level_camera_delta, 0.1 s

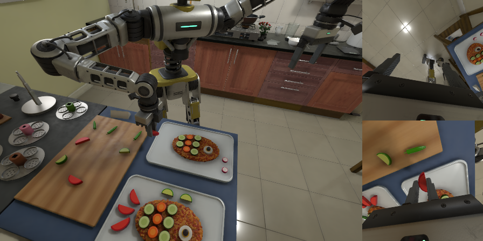R -95 477 441, 0 100 0, 41 0 91, 20. L 470 235 593, 0 100 0, -91 0 -43, 110. Base. Camera 1357, 3 68 73, 100 -5 0

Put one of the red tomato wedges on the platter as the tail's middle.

R534519507500489500499 L500500500 B500500500
